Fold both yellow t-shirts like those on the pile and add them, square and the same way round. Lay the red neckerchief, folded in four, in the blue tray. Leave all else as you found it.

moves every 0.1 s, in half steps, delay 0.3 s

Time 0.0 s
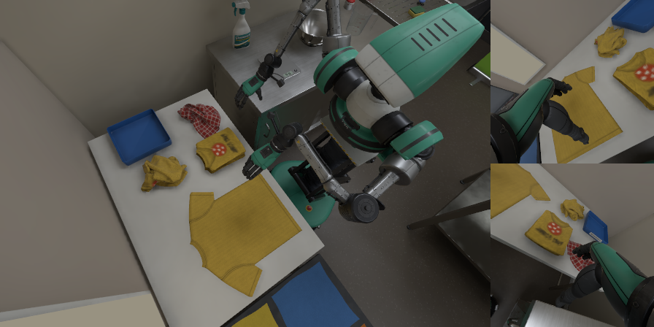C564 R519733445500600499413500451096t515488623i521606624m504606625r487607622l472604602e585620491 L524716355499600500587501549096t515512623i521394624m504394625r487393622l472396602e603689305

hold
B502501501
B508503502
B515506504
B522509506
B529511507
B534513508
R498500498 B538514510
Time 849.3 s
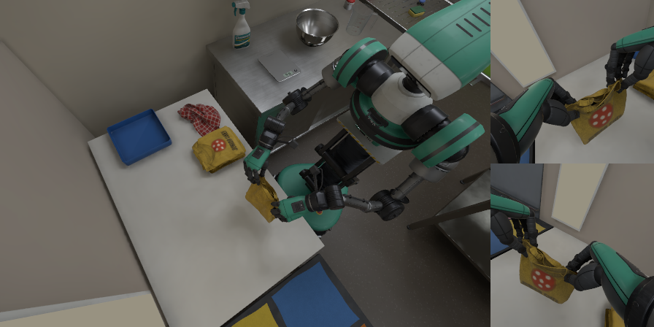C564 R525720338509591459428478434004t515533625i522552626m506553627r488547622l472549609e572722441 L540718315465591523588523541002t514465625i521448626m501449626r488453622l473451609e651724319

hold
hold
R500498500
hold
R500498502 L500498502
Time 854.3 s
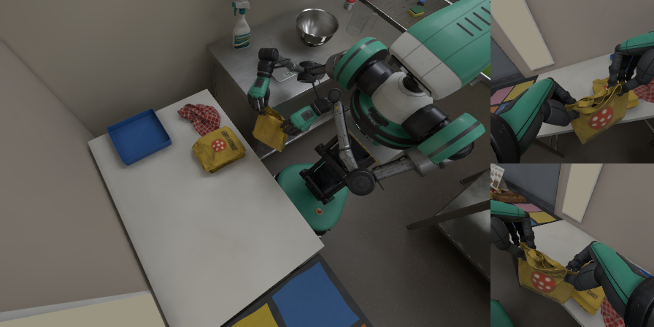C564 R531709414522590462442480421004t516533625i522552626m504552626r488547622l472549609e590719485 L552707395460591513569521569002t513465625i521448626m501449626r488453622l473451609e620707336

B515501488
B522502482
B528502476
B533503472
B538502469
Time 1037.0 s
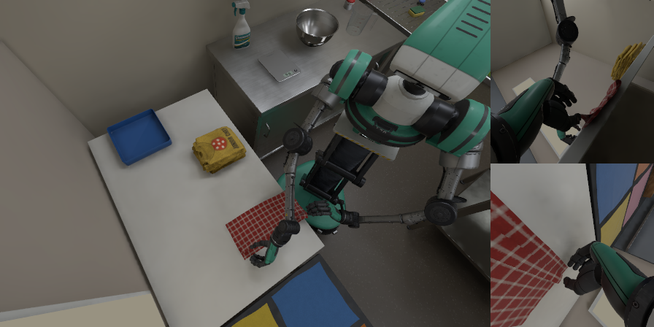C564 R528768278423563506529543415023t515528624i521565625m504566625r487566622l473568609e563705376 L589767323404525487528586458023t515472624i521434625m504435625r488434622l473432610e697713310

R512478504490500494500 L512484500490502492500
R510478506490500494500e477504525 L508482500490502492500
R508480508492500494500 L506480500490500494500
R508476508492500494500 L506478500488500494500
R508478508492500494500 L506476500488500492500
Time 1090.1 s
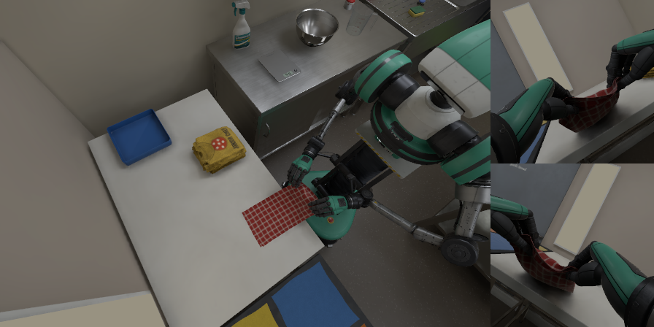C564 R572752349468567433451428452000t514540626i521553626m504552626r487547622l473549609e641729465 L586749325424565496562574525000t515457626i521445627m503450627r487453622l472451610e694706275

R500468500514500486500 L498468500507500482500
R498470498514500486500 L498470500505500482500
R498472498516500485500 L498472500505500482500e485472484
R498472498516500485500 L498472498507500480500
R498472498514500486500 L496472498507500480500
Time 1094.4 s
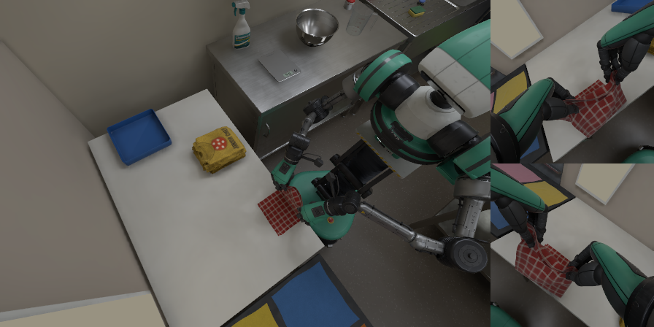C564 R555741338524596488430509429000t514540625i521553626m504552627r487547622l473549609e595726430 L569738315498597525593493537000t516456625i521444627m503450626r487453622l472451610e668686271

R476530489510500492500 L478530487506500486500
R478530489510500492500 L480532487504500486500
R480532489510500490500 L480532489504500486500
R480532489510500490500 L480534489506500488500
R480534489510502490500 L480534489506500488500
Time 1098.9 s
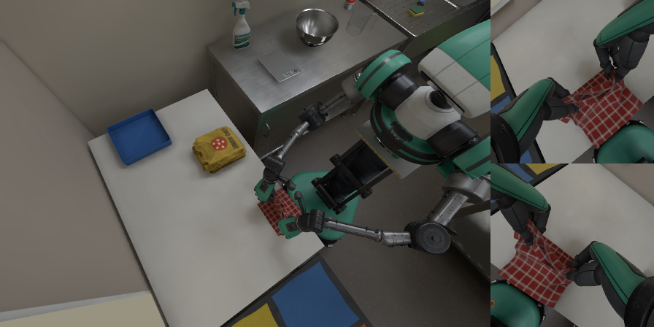C564 R546756333541591504432533434000t514540625i521553626m504552627r487547622l473549609e587719417 L558753309521592533589468532000t516455625i521443627m503451626r487453622l472451610e653688281

R514466512490500510500 L514466510496500512500
R516470511490500510500 L516470509496502512500
R518474511492500508500 L518474511496502512500
R520480511492500508500 L518480511494502512500
R522486513490500508500 L520488511494502512500
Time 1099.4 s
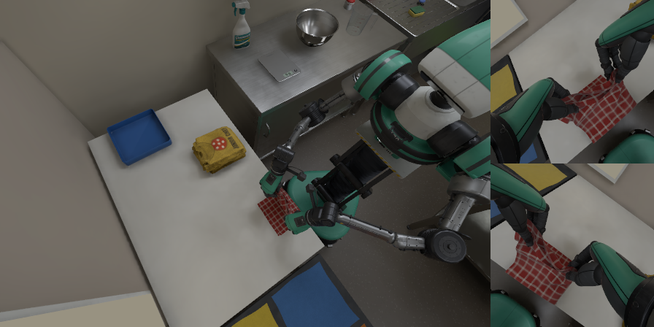C564 R549747335532595496429521433000t514540625i521553626m504552627r487547622l473549609e590722425 L562745311510595529592480533000t516455625i521443627m503451626r487453622l472451610e660686275

R529496519492500508500 L527496517496502510500
R533502523494502506500 L531502521498502508500e528500487
R533508521494502504500 L531508519498502506500e524500489
R527512517496502504500 L525512515498502504500
R512516508502502498500 L512518508502502498500
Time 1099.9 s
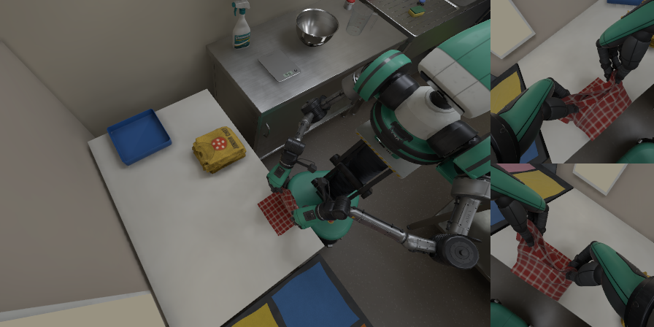C564 R555744340525596489427511433000t514540625i521553626m504552627r487547622l473549609e595726433 L567742315500597525594491532000t516455625i521443627m503451626r487453622l472451610e667686272

R500518500508502492500 L498518498504502492500
R490522494510500490500 L490522494504502488500
R488526492510500490500 L486524492504500486500
R488528490508502490500 L486526492506500486500
R486526492508502490500 L486526492506502488500
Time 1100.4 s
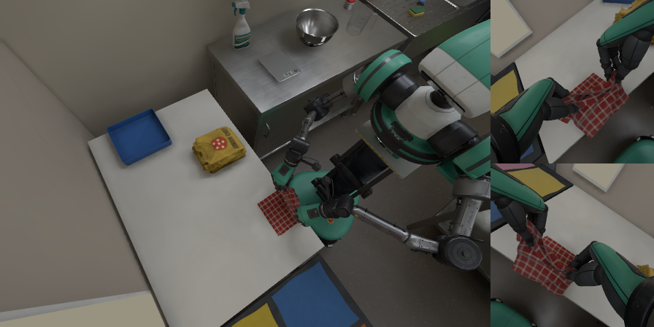C564 R557749341527596491426514434000t514540625i521553626m504552626r487547622l473549609e597727435 L570747317504596526595488530000t516455625i521443627m503451626r487453622l472451610e667687272

R486526492510500490500 L486526490504502488500
R486526490510500490500 L484524491504500488500
R486526490510502490500 L486524490504500488500
R486522492508502492500 L486524490504500488500
R486518492508502492500 L488520490502500486500
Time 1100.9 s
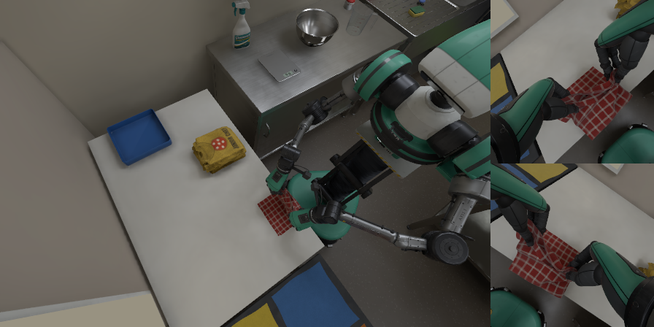C564 R555756339536593498428527436000t514540625i521553626m504552627r487547622l473549609e594725428 L566754315516594530593475528000t516455625i521443627m503451626r487453622l472451610e661689276

R488518492508500490500 L488518492502502486500
R488518492510500490500 L488518492504502488500
R486518492510500492500 L486518490504500488500
R486518492508502492500 L486518490504500488500
R488518492508502490500 L486520492504500488500
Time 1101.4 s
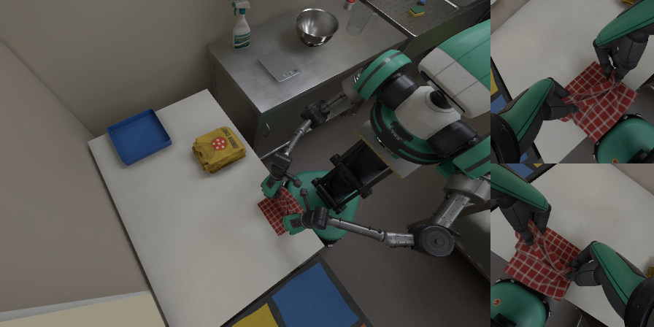C564 R552762337545589506431539439000t514540625i521553626m504552627r487547622l473549609e591723421 L563759313527590533589463526000t516455625i521443627m503451626r487453622l472451610e653690282

R488520492508500490500 L488522492502500488500
R490522494508500492500e483478477 L490520492502500488500
R490520496508500494500e485480480 L492520494502500490500
R490518496506500494500e489484480 L492518496502500492500
R494514496504500496500 L494516494502500494500
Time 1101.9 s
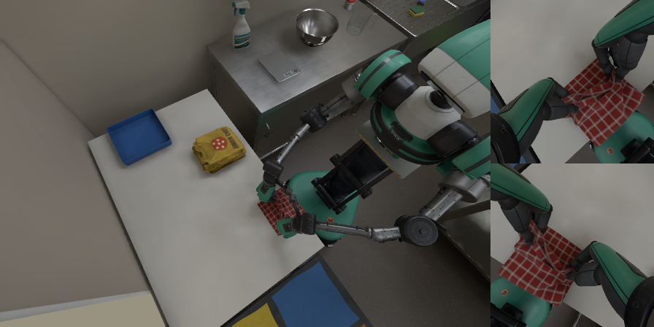C564 R549767335553584512435550443000t514540625i521553626m504552627r487547622l473549609e588718413 L560764311538585536584452525000t516455625i521443627m503451626r487453622l472451610e645692290

R496510496504500496500 L496512496502500496500
R496508498 L498508496500500498500
L498504498500500498500
hold
R500500500
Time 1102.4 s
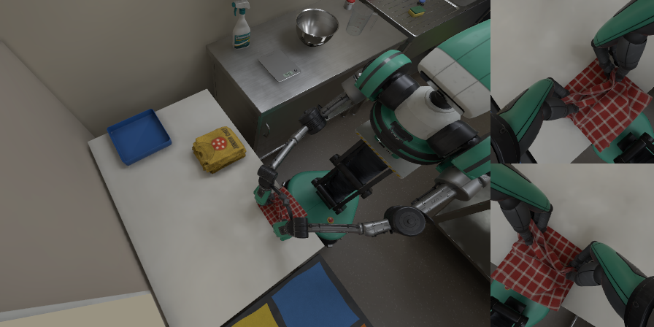C564 R548771334557581516437555445000t514540625i521553626m504552627r487547622l473549609e586715409 L559768310542582538581447524000t516455625i521443627m503451626r487453622l472451610e641693296

hold
hold
R498498500498500502500t504527488i499483493r500501500 L500500500498500504500i499518493m502508496
R498498498496502504500t503518493i500491496m500498497r500506501l499505501 L498500502498500506500t501485494i499511496m502502498r500495500l499495500
R498498498496502506500t502500498i500505499m500509499r499512501l498513501 L498500502498500508500t499505499i499498498m501489500r500487500l498488501
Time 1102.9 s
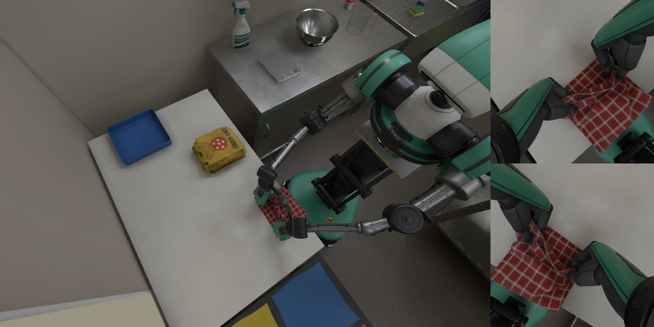C564 R548771334556581516437555445000t514540625i521553626m504552627r487547622l473549609e586715408 L558768310543582538581447524000t516455625i521443627m503451626r487453622l472451610e640693298

R498498498494500506500t501486499i500513500m500513499r500519500l499519500 L496498500498500508500t498516499i499489499m500483499r500480500l499481501
R498500498494500506500t501483499i499515499m500512499l500514500 L496498500498500508500t499517499i499486499l501487500
R498500498494500506500t500486501m500508500r501510499 L496498502496500508500t499517500i500491500m500490500r500491500
R496498496496500506500t500495500i500504499l501504500 L496500500496500508500t499509500i500498499l502496499
R496498496496500506500i500501500 L496500500498500506500m500498500e504494492
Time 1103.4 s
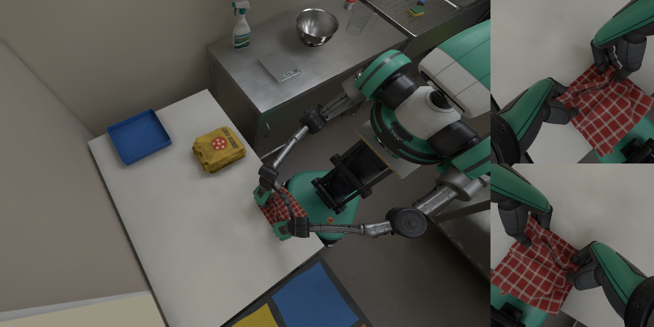C564 R547771333553584512434549443019t515530624i521564626m504565625r487565622l471567610e587716411 L557768310537585537585453525017t516466624i521433626m504436625r487434622l471434610e642694295

R498498496494500506500 L496500498498500506500i500501500
R498500496494500506500 L494498496498500508500
R496500496494500504500 L494498496498500508500
R494500496496500504500 L494498496498500508500
R492498496496500506500 L494500496498500508500
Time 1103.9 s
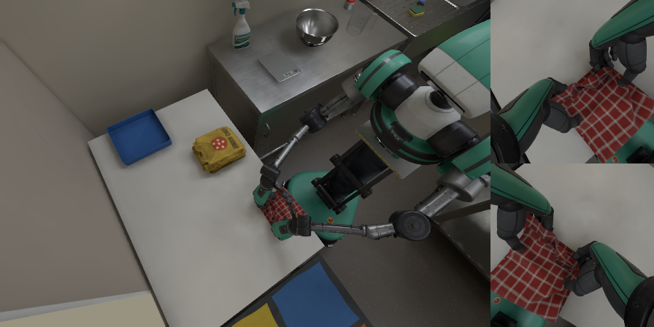C564 R546771332548587508432543441028t515525624i521569625m504568625r488569621l472570610e587718412 L556769309532588534587458526029t515475624i521431625m504431625r487431622l473430609e644693293

R494498496496500506500 L494500496498500506500
R494500496494500506500 L492500496498500506500
R492500496494500506500 L492500494498500506500
R490500496496500504500 L492500494498500508500
R492500494496500504500 L492500492498500508500
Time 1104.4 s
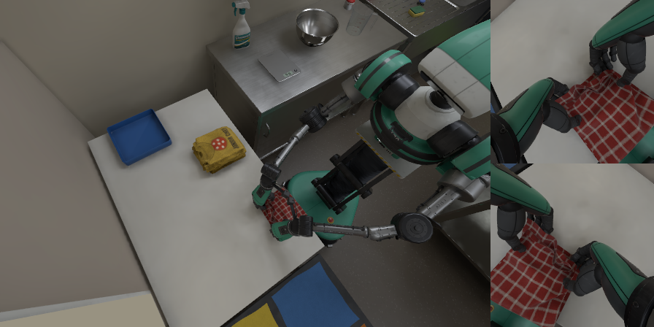C564 R544771331544590505430538440028t515525624i521569625m504568625r488569621l472570610e588718413 L554769308526591533590464526029t515475624i521432626m504431625r487431622l473430609e645693291

hold
R498500498
R498498500
hold
hold
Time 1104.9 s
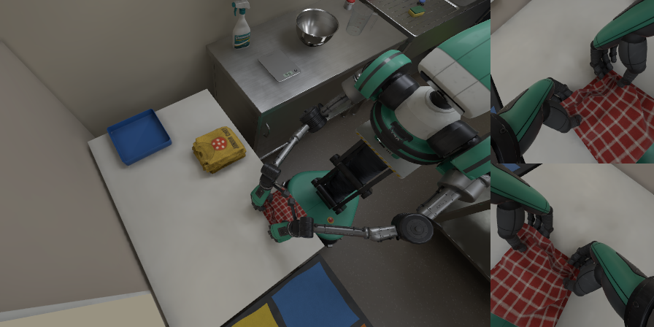C564 R542771330541591502428533439028t515525624i521569625m504568625r488569621l472570610e588719414 L552769307522592532591469527029t515475624i521432626m504431625r487431622l473430609e646694291

hold
R504502498494500506500 L502500498496498506500
R506502496490498512500 L502500496494498514500
R506502496488498514500 L504502496495498516500
R506502494488498514500 L502502496497496516500
R504502494488498512500 L500502494497496516500
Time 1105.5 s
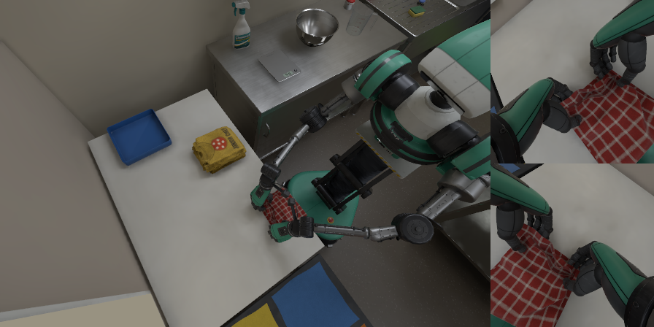C564 R542772329538592500428530438028t515525624i521569625m504568625r488569621l472570610e589720416 L552769306519593530592473528029t515475624i521432626m504431625r487431622l473430609e648694288

R502500494488498512500 L500500494495498516500
R498500494490498510500 L498500496496498512500
R496500494494498506500 L494500494498498506500
R492500492496498504500 L490500492498500504500
R488500488 L488500490498500504500
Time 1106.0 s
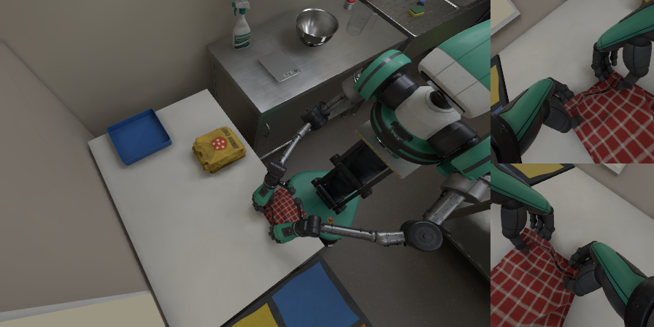C564 R542772327527596490426514434028t515525624i521569625m504568625r488569621l472570610e593724420 L551769305504596526594488531029t515475624i521432626m504431625r487431622l473430609e653695284

R484500489496500502500 L486500488498498504500
R484500489496500504500 L486500488498498506500
R482500489496498504500 L486500488
R482500489498498504500 L486500488498498504500
R484498489 L484500489
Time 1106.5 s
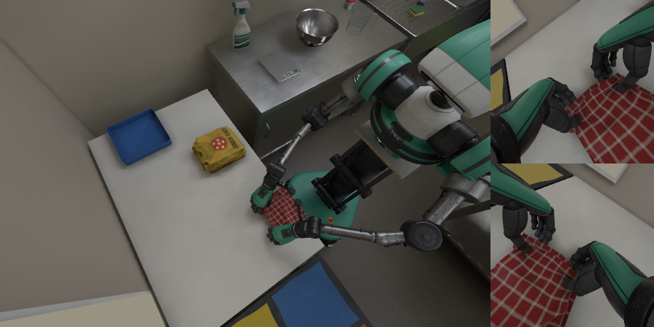C564 R540772325524596488426510433028t515525624i521569625m504568625r488569621l472570610e592723419 L549770303500597525594492532029t515475624i521432626m504431625r487431622l473430609e652696285

R484498489 L484500489
R482500489498500500500 L482500489
R480500489498498500500 L482498489
R482498489 L484498489500498502500
R484498489 L484500491
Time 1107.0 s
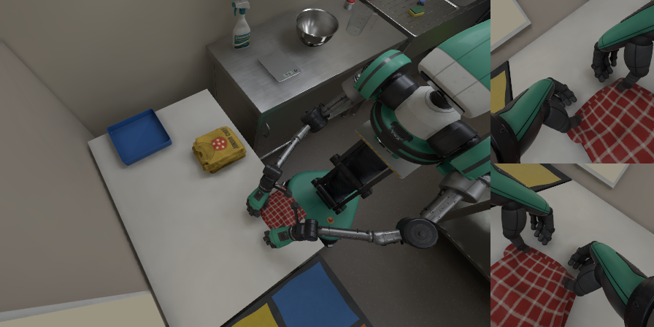C564 R534773322522597486427507432028t515525624i521569625m504568625r488569621l472570610e590720414 L544770299497597524594494533029t515475624i521432626m504431625r487431622l473430609e649696289

R486500490 L488500490500498500500
R488500492 L490498494
R492496494500498502500 L494496494
R494492496498498502500 L496494496498498502500
R496486496498498502500 L498486496498498504500e502488490
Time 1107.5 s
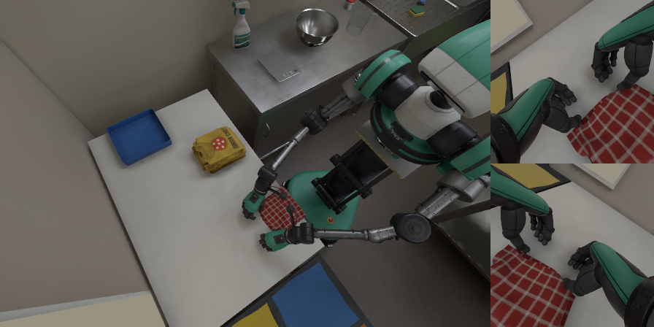C564 R530773319522596486428507431028t515525624i521569625m504568625r488569621l472570610e588717409 L540770297497597524594495534029t515475624i521432626m504431625r487431622l473430609e646696293

R496480498498498502500 L498480498
R496474498498498504500 L498474498500498502500
R496472498 L500472496500498502500
R498466498498500502500 L500466496498498504500
R498462498498498502500 L500462498
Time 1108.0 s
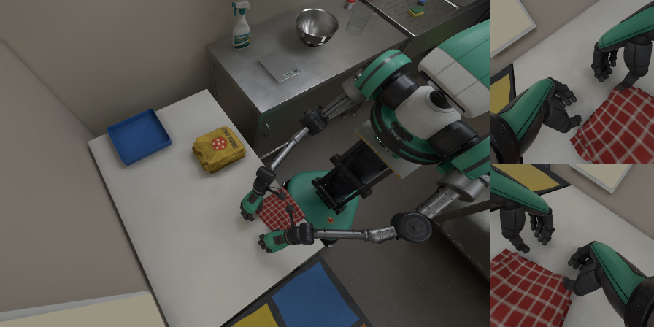C564 R529770317521597485429505430028t515525624i521569625m504568625r488569621l472570610e587716409 L539767296495597523594497535029t515475624i521432626m504431625r487431622l473430609e646694291

R500460500498498502500 L502460498
R500460500 L500460500500500502500
R500476500498500500500 L502476500
L500490500
hold
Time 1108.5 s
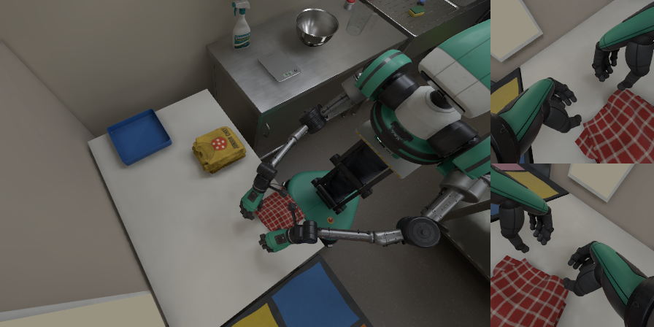C564 R528761317519597484430502429028t515525624i521569625m504568625r488569621l472570610e586715410 L539758295492597522593499537029t515475624i521432626m504431625r487431622l473430609e648691287

hold
R504500502t500496500i500503500m500503500r500503500l500504500 L502498500
R506498502500500502500t500491500i500509500m500509500r500509500l500509500 L506496500
R510498504500502504500t500486500i500513500m500514500r500512500l501512500 L510494498498502502500
R514498506498502506500t500485500i500514500m500515500r500513500l501513500 L514492496
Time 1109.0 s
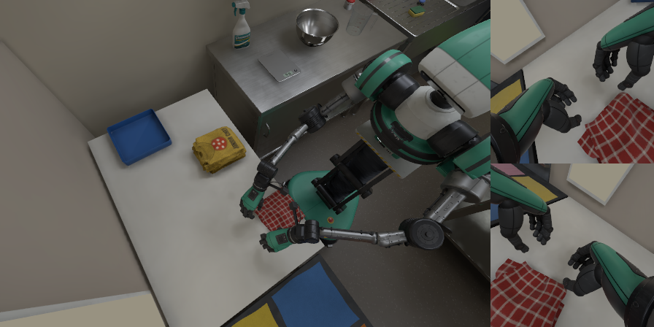C564 R528758317519597483430501429028t515525624i521569625m504568625r488569621l472570610e586715411 L539755295491597522593500537029t515475624i521432626m504431625r487431622l473430609e649690286

R522500507498502506500r500510500 L520488495498504502500
R526500511498504508500m500504500l500505499 L526484493496504502500
R532500513496506510500 L530482493496506502500
R536498513496506510500 L534480493496506502500
R540500513496506512500 L540478493496508502500e537480467
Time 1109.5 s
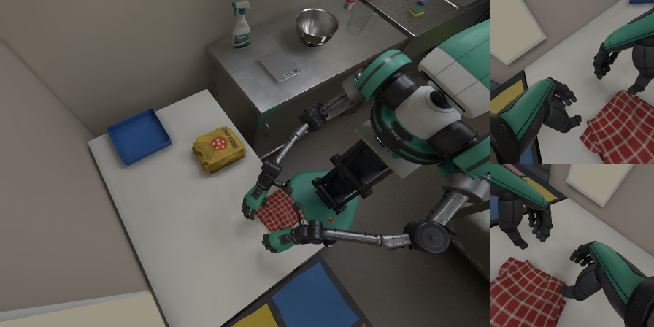C564 R531758318514597482428497430064t515507624i521586625m504586625r488586622l473588610e589719416 L542753294490597521594502535029t515475624i521432626m504431625r487431622l473430609e654689281

R541500515496506512500 L542478491496508502500e539480469
R541500515494506512500 L542478489496508500500
R540498513494506512500 L542478491496508502500
R540502513496506512500e529520531 L542480491496508502500
R538500513496506514500 L544482491496508502500
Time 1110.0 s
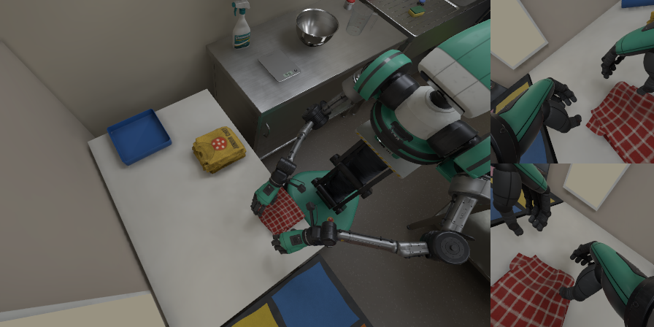C564 R540758322502597477425487435065t515507624i521586625m504587625r488587622l473587610e597727425 L552748291489598517596505529029t515475624i521432626m504431625r487431622l473430609e664685273

R538500513496506514500 L544480493496508502500
R536500513494506512500 L544480493498508502500
R536500511496506512500 L544482493496508502500
R536502511496508512500 L544484491496508502500
R536504511496510512500 L544484493496508502500
